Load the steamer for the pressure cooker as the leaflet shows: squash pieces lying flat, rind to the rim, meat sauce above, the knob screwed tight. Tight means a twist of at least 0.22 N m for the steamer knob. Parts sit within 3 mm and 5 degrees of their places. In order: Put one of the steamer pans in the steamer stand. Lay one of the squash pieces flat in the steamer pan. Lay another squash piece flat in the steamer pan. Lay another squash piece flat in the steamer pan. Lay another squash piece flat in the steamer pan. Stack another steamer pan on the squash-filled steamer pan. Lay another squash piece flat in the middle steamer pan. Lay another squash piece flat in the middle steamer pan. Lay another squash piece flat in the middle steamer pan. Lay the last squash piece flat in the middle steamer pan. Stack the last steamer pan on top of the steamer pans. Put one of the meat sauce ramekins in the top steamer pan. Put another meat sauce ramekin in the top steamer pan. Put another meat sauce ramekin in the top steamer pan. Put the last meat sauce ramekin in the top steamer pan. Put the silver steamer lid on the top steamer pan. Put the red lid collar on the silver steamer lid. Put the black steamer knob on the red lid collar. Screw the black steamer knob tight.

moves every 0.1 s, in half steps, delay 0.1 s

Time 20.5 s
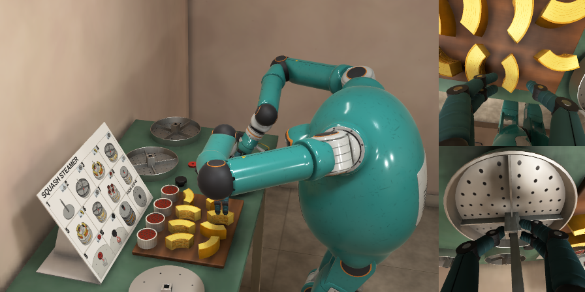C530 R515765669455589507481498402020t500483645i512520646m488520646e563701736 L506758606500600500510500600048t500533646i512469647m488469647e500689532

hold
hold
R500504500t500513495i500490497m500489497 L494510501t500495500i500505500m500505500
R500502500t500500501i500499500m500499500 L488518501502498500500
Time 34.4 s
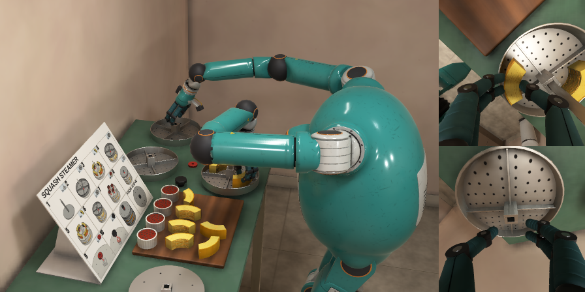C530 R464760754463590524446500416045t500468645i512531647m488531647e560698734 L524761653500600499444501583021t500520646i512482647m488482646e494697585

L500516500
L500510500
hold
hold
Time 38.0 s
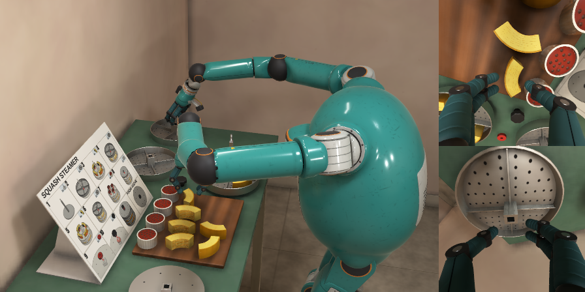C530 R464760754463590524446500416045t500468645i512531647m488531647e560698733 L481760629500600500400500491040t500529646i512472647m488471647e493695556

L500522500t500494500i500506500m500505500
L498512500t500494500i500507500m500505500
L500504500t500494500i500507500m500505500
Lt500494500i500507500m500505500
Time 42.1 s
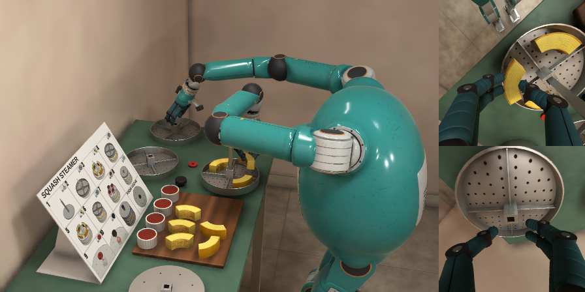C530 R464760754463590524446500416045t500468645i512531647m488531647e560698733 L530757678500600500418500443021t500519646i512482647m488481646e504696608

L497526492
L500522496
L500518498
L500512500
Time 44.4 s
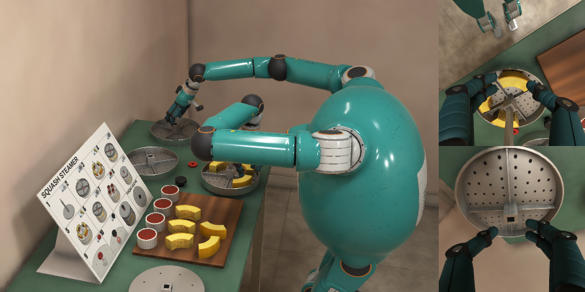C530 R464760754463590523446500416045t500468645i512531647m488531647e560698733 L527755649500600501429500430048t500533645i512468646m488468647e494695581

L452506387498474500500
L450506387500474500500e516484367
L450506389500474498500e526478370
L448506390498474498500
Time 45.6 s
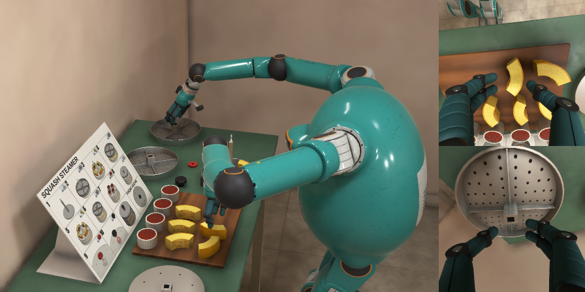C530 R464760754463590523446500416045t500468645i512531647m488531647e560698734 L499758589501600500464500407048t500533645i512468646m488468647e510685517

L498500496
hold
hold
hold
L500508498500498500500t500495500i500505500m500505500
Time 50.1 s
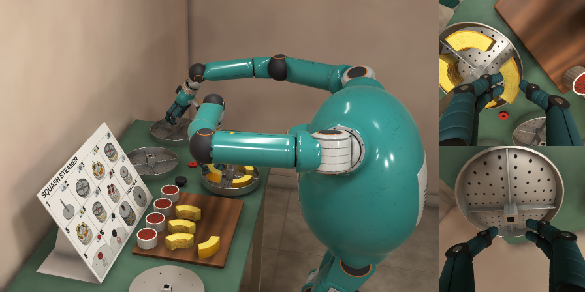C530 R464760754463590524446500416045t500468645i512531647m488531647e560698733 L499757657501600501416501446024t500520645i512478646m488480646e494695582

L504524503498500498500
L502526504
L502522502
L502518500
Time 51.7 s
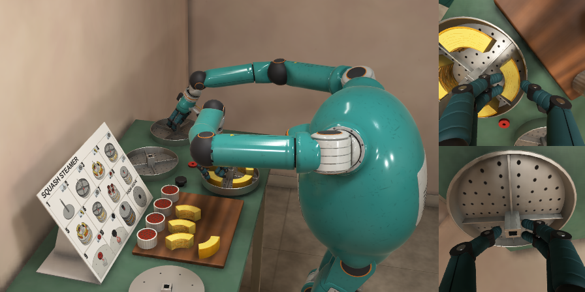C530 R465768755463590524445500416031t500475645i512523647m488523647e560702733 L500762658502600499416501446030t500523645i512476646m488477646e494698584

Rt500504500i500495500m500495500 L491458495498500500500
Rt500504500i500495500m500495500 L491456495m500495500
Rt500504501i500501500m500500499 L493462495
Rt500504499i500496499m500496499 L496476497
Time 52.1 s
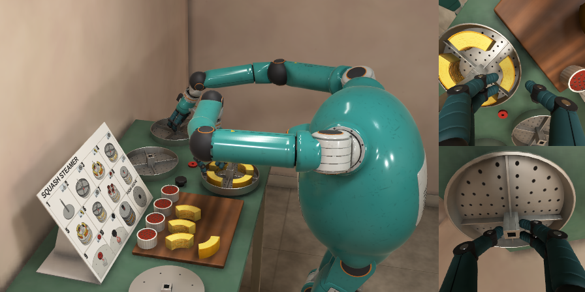C530 R465768754463590524446500416023t500479645i512519647m488519647e560703733 L498754657502600499416501446045t500532645i512470646m488470646e494693583

Rt500513495i500488496m500488496 L498486498
R500502500t500522489i500480492m500480492 L498492500
Rt500524488i500479491m500478491
Rt500524488i500478491m500478491
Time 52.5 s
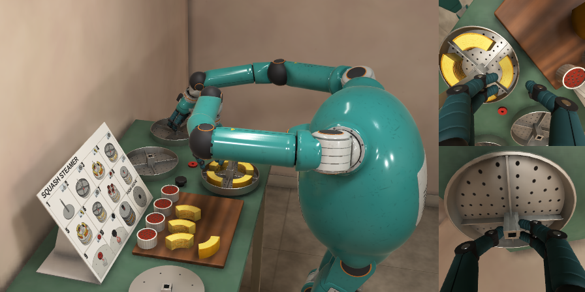C530 R465768754463590524445500416020t500481645i512518646m488518646e560703733 L498751656502600498416501446045t500532645i512469646m488469646e494691582

L500500500
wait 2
L500488500t500495500i500505500m500505500
L500474500
L504454498t500495500
L513444494t500498500i500501500
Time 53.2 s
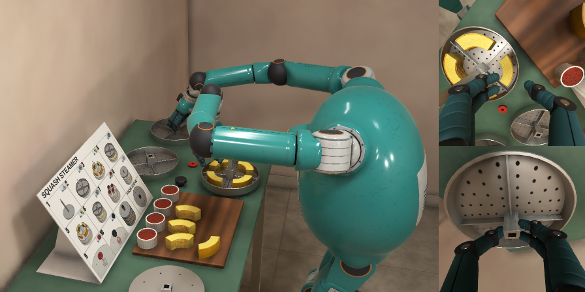C530 R465768754463590524445500416020t500481645i512518646m488518646e560703733 L498748656502600499416501446039t500529645i512472646m488473646e494690582

L535454490t500491498i500507499m500507499
L560476480t500498500i500502500m500502500
L587498469t500492498i500507499m500506499
L604514465502498500500t500503501i500499501m500499501
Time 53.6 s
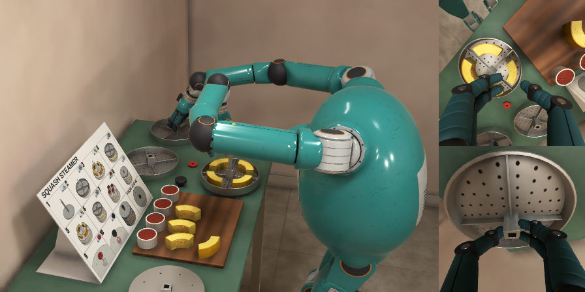C530 R465768754463590524445500416020t500481645i512518646m488518646e560703733 L505739654501600499416500446028t500522644i512477646m488477646e494685580

L608526464
L605530469
L591530485
L575530503i500499500m500499500
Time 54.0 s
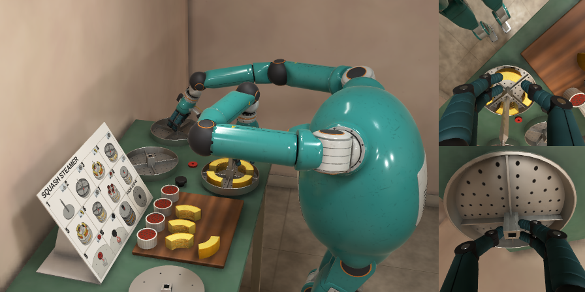C530 R465768754463590524445500416020t500481645i512518646m488518646e560703733 L527743646500600500416500446030t500524645i512477647m488477647e493687579

L548526530500498498500e510512551
L523524554e513508557
L492518580
L469514595502500502500
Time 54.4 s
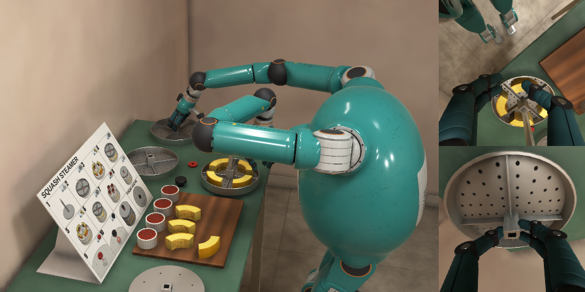C530 R465768754463590524445500416020t500481645i512518646m488518646e560703733 L538749652501600500417500445032t500525645i512476647m488476647e496690590

L461512592
L464514581
L472518564
L481520545
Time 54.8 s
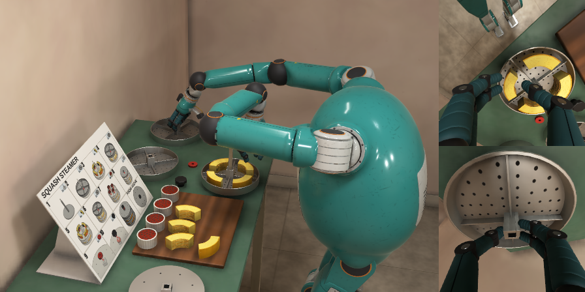C530 R465768754463590524445500416020t500481645i512518646m488518646e560703733 L532752671501600500417500445032t500525645i512476647m488476647e500692603

L489520524
L495516509
L498510500
L500506498
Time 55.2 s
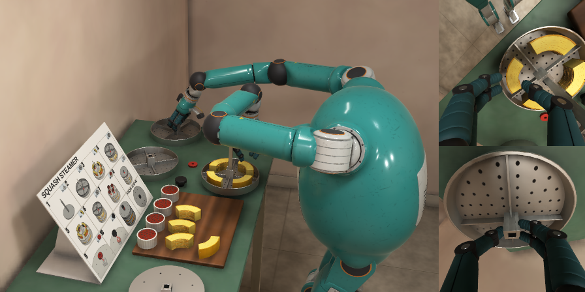C530 R465768754463590524445500416020t500481645i512518646m488518646e560703733 L529756677501600500417501445032t500525645i512476647m488476647e503694607

hold
hold
hold
L500512500
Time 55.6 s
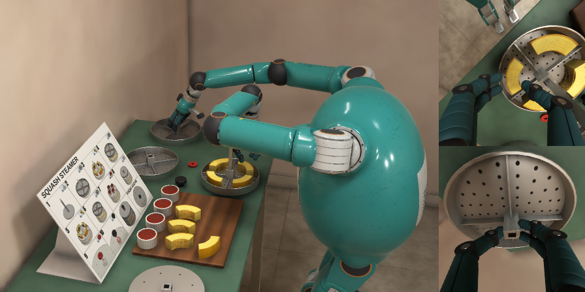C530 R465768754463590524445500416020t500481645i512518646m488518646e560703733 L529757677500600500417500445032t500525645i512476647m488476647e503694607

L500524500
L500530500500500502500
L500530500
L500522500500500500500
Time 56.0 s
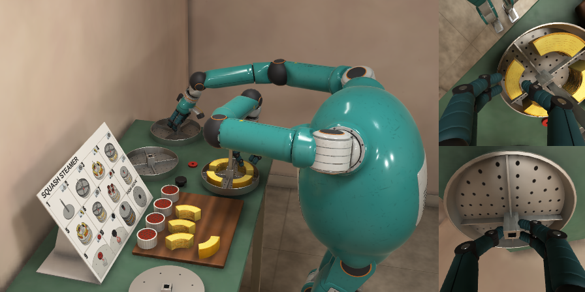C530 R465768754463590524445500416020t500481645i512518646m488518646e560703733 L529762677499600500417500445032t500525645i512476647m488476647e503697607

L500512500
hold
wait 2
L500504498t500495500i500504500m500505500
L500504498498500498500
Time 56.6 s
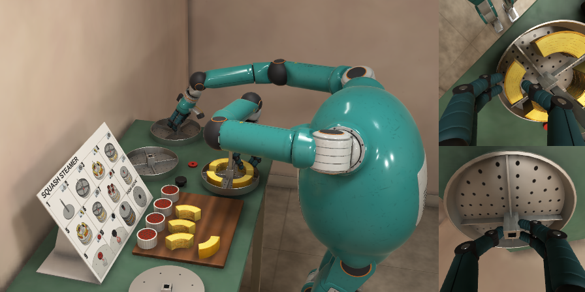C530 R465768754463590524445500416020t500481645i512518646m488518646e560703733 L529764677500600500417500445031t500525645i512477646m488476647e503698607

L500504500t500495500i500504500m500505500
Lt500495500i500504500m500506500
Lt500499500i500499500m500501500
L500500500t500496498i500502499m500503498
Lt500491496i500506498m500506497
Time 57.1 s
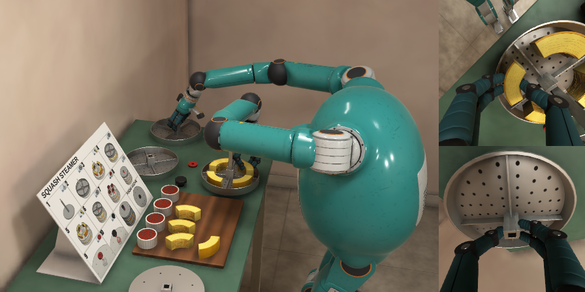C530 R465768754463590524445500416020t500481645i512518646m488518646e560703733 L529765677500600499417500445023t500521646i512480647m488481647e503699607

Lt500489496i500508498m500509497
Li500508498
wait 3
L500498500
hold
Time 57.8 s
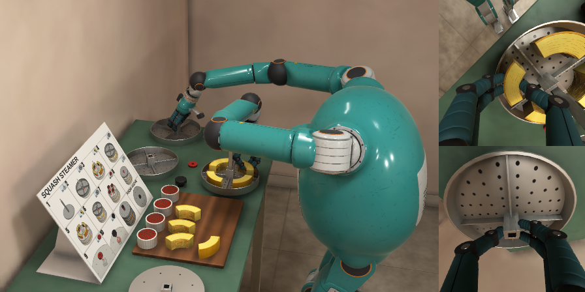C530 R465768754463590524445500416020t500481645i512518646m488518646e560703733 L529765677500600499417500445021t500520645i512481646m488481646e503699607

L500500502
L500500502
hold
L500500500
L500502500
hold
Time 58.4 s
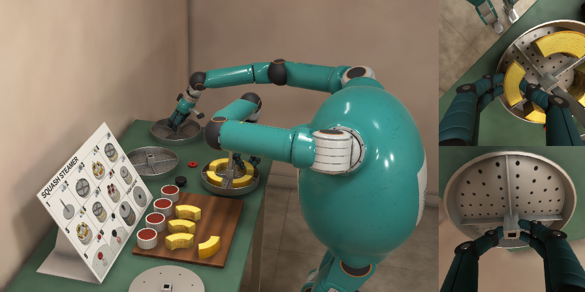C530 R465768754463590524445500416020t500481645i512518646m488518646e560703733 L529765677500600499417500445021t500520645i512481646m488481646e503699607

hold
L500500500t500493498i500506498m500506498
L500498500t500497499i500502499m500502499
Rt500524488m500479492 L500496500t500501500i500499500m500499500
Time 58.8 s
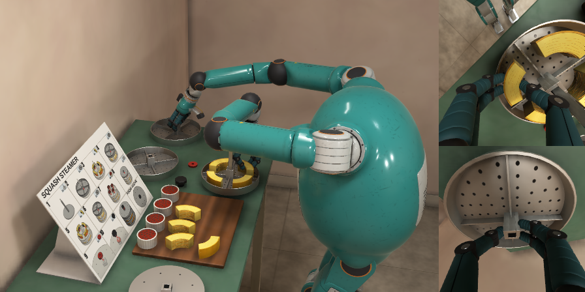C530 R465768754463590524445500416020t500481645i512518646m488518646e560703733 L529765677500600499417500445021t500520645i512481646m488481646e503699607

L500492500t500502500i500498500m500498500
L500488502t500503500i500497500m500497500
L502482502t500504500i500496500m500496500
L506468503t500509500i500490500m500490500
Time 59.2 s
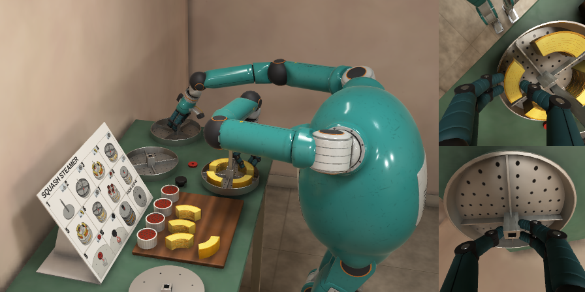C530 R465768754463590524445500416020t500481645i512518646m488518646e560703733 L529763677500600499417500445027t500523645i512479646m488479647e503698607

L509456505t500508500
L507456507t500506500
L507464505
L504474503
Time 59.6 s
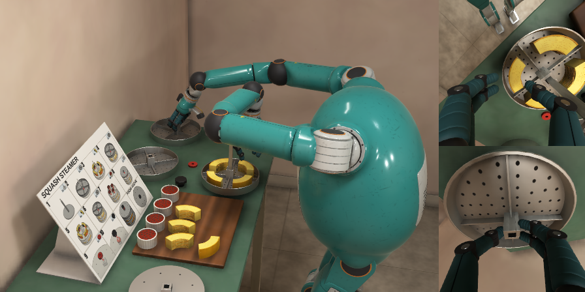C530 R465768754463590524445500416020t500481645i512518646m488518646e560703733 L531754678500600499417500445044t500531645i512470646m488470647e504693608

L502486502
L502494500
hold
L500498500
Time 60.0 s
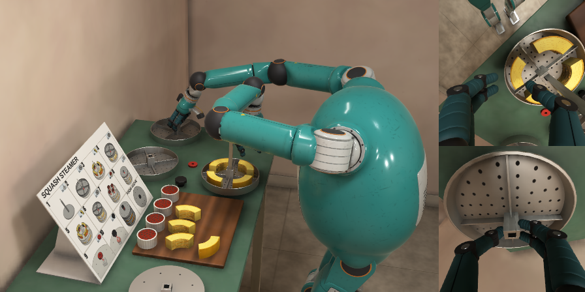C530 R465768754463590524445500416020t500481645i512518646m488518646e560703733 L532751678500600499417500445045t500532645i512469646m488469647e504691609

hold
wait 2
L500488500t500495500i500505500m500505500
L496476502
L485468506500504500500t500495500i500505500m500505500
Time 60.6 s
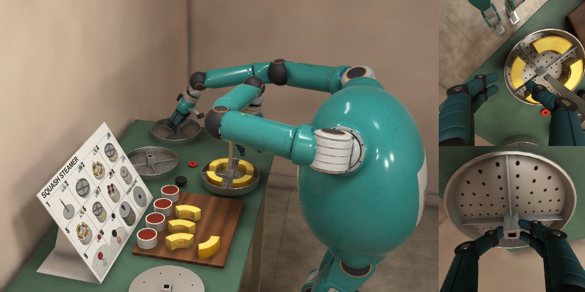C530 R465768754463590524445500416020t500481645i512518646m488518646e560703733 L532750678500600499417500445044t500531645i512470646m488470647e504691609

L471468508500512500500t500499500i500501500m500501500
L455482512500530500500t500495499i500503499m500504499
L442496517500548502500t500498500i500501500m500502500
L442506517498560502500t500495499i500504499m500505499
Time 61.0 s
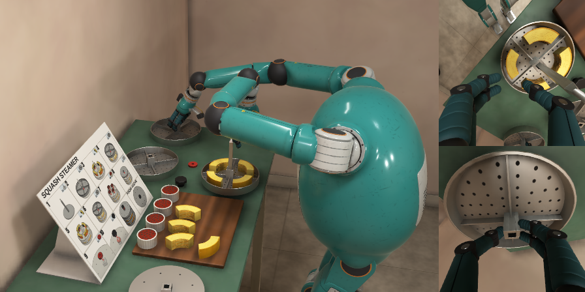C530 R465768754463590524445500416020t500481645i512518646m488518646e560703733 L526744680501600499411500455034t500526645i512475646m488475646e504687609

L446508517498568502500t500499500i500501500m500501500
L450510516500572502500t500501501i500500501m500499501
L451510514500572502500i500499501m500498501
L453512512500572500500
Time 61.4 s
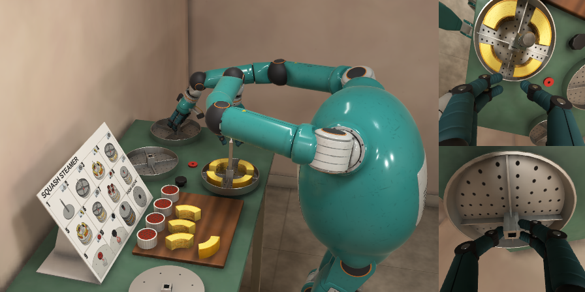C530 R465768754463590524445500416020t500481645i512518646m488518646e560703733 L514746684500600499400500501029t500523645i512476646m488477646e504688610

L453512514500570500500t500501500
L453512512500572502500
L453512510500572502500
L452512506500570502500
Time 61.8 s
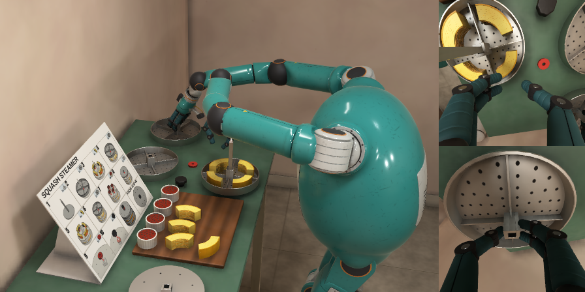C530 R465768754463590524445500416020t500481645i512518646m488518646e560703733 L504749687500600499414500552032t500525646i512476647m488476647e506689612

L456514503500566502500
L462514499498558502500
L467512494498550502500
L474510489500544500500
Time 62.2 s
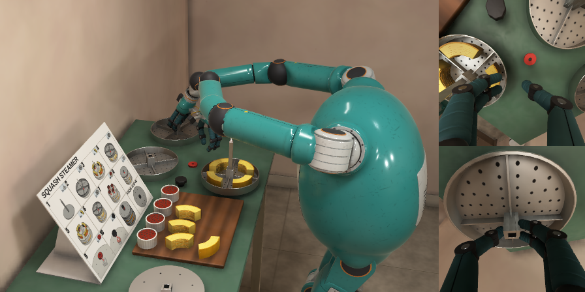C530 R465768754463590524445500416020t500481645i512518646m488518646e560703733 L495752688500600500448500585032t500525646i512476647m488476647e507691614

L482510484500538500500
L489508479500538500500
L497508474500540500500
L502508468500546500500
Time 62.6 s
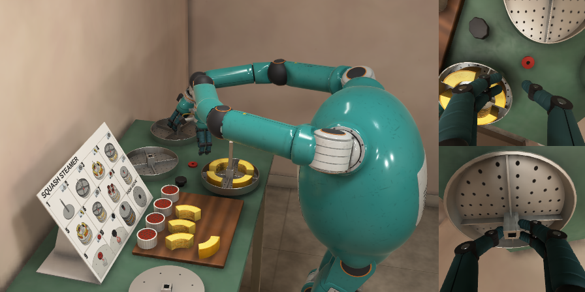C530 R465768754463590524445500416020t500481645i512518646m488518646e560703733 L490754684500600500477500597032t500525646i512476647m488476647e505692611

L507508463498554500500
L511506460498560500500
L515506458500564500500
L519506455500568498500
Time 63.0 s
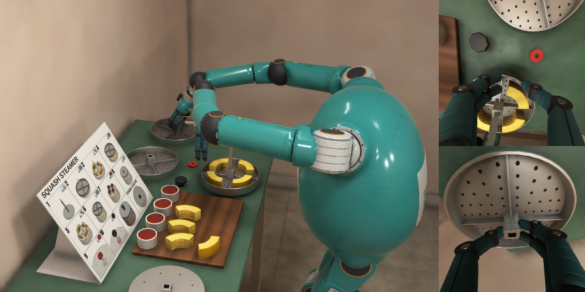C530 R465768754463590524445500416020t500481645i512518646m488518646e560703733 L491755677499600500516500599032t500525646i512476647m488476647e500692603

L522504453498568498500
L524504453498562498500
L524506451498554498500
L522506451500540498500
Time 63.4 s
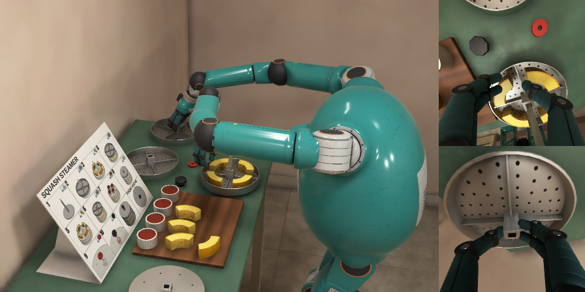C530 R465768754463590524446500416020t500481645i512518646m488518646e560703733 L496756667500600500561500579032t500525646i512476647m488476647e496692592

L521502455500526500500
L516502468500514500500
L510502481
L505502491
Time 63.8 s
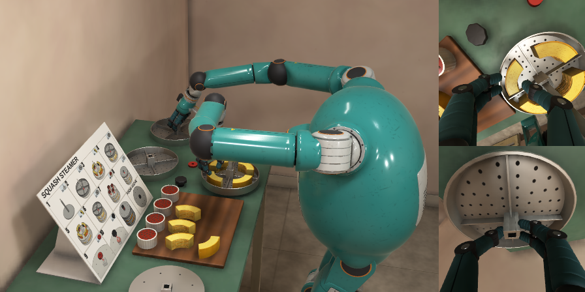C530 R465768754463590524445500416020t500481645i512518646m488518646e560703733 L500757658499600501577500564032t500525646i512476647m488476647e494692583

L501500496
hold
hold
hold
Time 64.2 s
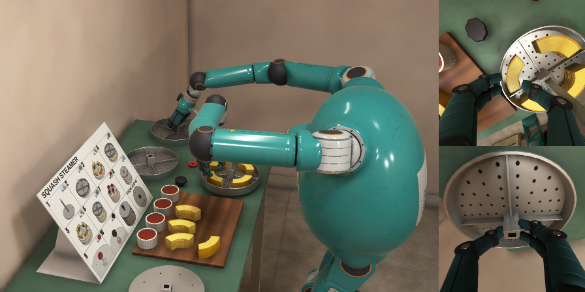C530 R465768754463590524445500416020t500481645i512518646m488518646e560703733 L500757656500600501577500564032t500525646i512476647m488476647e494693582

L498510502498510500500
L497522504498518500500
L499530504500514500500
L500528502500506500500
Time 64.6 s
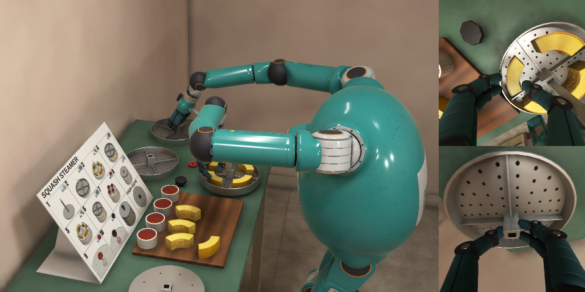C530 R465768754463590524445500416020t500481645i512518646m488518646e560703733 L500760657500600500582500557032t500525646i512476647m488476647e494694583

L500520500
L500512500
hold
hold
